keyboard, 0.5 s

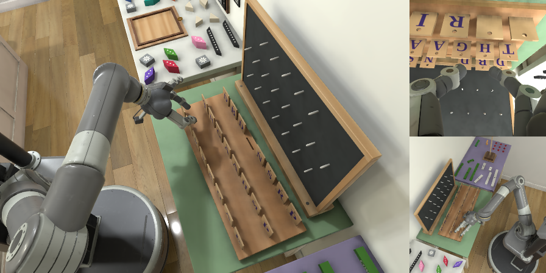R -114 691 528, 59 78 22, -35 0 94, 38, tips 0 -32 176, 30 125 157, 0 30 178, -30 125 157. Base. Camera 851, -7 85 53, 100 8 0

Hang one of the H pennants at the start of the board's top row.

> d6 f1 w24 i1 l2 x1
